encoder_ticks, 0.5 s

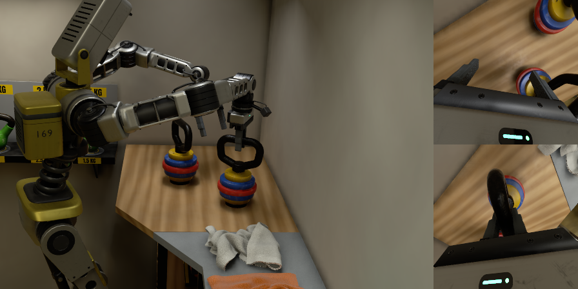R joints 115 34 -114 78 -69 85 87, 524 -208 207, 1 0 -100, -75 -67 -1, 26. L joints 109 20 -114 74 -59 59 -22, 560 36 180, 15 -35 -93, -92 -40 0, 110. Torso joints 426. Base. Camera -365 -1614 813, 47 82 -34, 88 -48 6
3354,2439,755,2940,1268,3016,3040,26,3293,2277,752,2887,1374,2716,1801,110,426,0,0,2048

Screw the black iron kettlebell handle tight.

3364,2435,743,2936,1279,3014,3092,46,3294,2278,753,2888,1374,2716,1801,110,426,0,0,2048
